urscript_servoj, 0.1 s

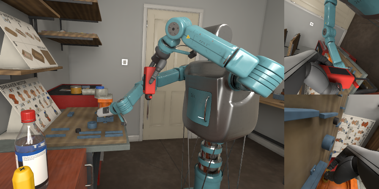R joints 86 -4 -106 41 30 -97 42, 636 -205 70, -16 -87 -47, 98 -19 1, 0, tips 15 37 124, 16 54 126, 7 44 66. L joints 102 46 -63 96 113 -77 -55, 504 146 324, 39 -11 -91, 21 98 -3, 36, tips 16 -20 124, 21 -72 125, 5 -71 126. Torso joints 295. Base. Camera 770 769 392, -35 -92 -19, -94 35 3
servoj([1.5020, -0.0643, -1.8558, 0.7192, 0.5257, -1.6932, 0.7337]) # right
rq_move(255) # right
set_thumb([0.015, 0.037, 0.124]) # right
set_index([0.016, 0.054, 0.126]) # right
set_middle([0.007, 0.044, 0.066]) # right
servoj([1.7857, 0.8086, -1.1011, 1.6786, 1.9687, -1.3490, -0.9551]) # left
rq_move(159) # left
set_thumb([0.016, -0.020, 0.124]) # left
set_index([0.021, -0.072, 0.125]) # left
set_middle([0.005, -0.071, 0.126]) # left
set_torso([0.295])
set_base([0.000, 0.000, 0.0000])

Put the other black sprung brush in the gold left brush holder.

servoj([1.5013, -0.0533, -1.8625, 0.7449, 0.5134, -1.7042, 0.7598]) # right
set_thumb([0.016, 0.043, 0.123]) # right
set_index([0.017, 0.048, 0.124]) # right
set_middle([0.006, 0.044, 0.066]) # right
servoj([1.7874, 0.8084, -1.1006, 1.6788, 1.9694, -1.3502, -0.9537]) # left
rq_move(199) # left
set_thumb([0.018, -0.047, 0.116]) # left
set_index([0.020, -0.053, 0.120]) # left
set_middle([0.005, -0.065, 0.124]) # left
